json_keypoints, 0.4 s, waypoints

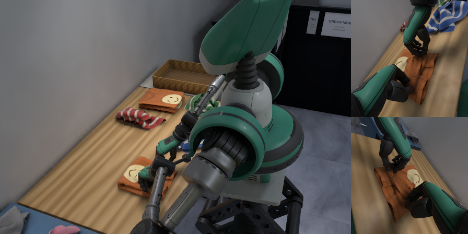R 329 -77 36, 0 0 -100, 85 53 0, 0, tips 17 50 120, 21 62 126, 4 56 125, -13 52 122, -28 54 109. L 323 55 38, 1 -1 -100, -78 62 -1, 0, tips 16 -47 121, 16 -60 126, 3 -54 124, -13 -51 122, -28 -53 110. Base. Camera -108 918 978, 31 -78 -55, -94 -35 -3
{"right": {"points": [329.0, -77.5, 155.6, 320.4, -82.7, 35.6, 337.3, -72.0, 35.6], "thumb": [17.4, 49.7, 120.0], "index": [20.6, 62.1, 126.3], "middle": [3.9, 55.6, 124.6], "ring": [-12.6, 51.7, 121.5], "little": [-28.0, 53.7, 109.2]}, "left": {"points": [322.5, 56.0, 158.0, 315.3, 60.8, 37.9, 330.9, 48.4, 38.2], "thumb": [16.4, -47.1, 120.6], "index": [16.1, -59.7, 125.7], "middle": [3.5, -54.1, 124.4], "ring": [-12.6, -50.9, 121.7], "little": [-27.9, -53.1, 109.5]}, "base": [0.0, 0.0, 0.000]}

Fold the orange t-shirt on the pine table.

{"right": {"points": [328.7, -77.3, 155.2, 319.8, -83.0, 35.2, 336.8, -72.3, 35.1], "thumb": [19.3, 71.7, 107.0], "index": [19.6, 38.7, 117.0], "middle": [4.5, 47.4, 120.5], "ring": [-12.6, 52.6, 121.5], "little": [-27.9, 54.1, 109.3]}, "left": {"points": [322.1, 56.2, 158.0, 314.7, 61.1, 37.9, 330.4, 48.6, 38.1], "thumb": [18.9, -67.1, 110.1], "index": [19.8, -39.6, 117.7], "middle": [4.5, -48.1, 121.4], "ring": [-12.6, -52.3, 121.7], "little": [-27.8, -54.5, 109.6]}, "base": [-0.4, -0.1, 0.000]}
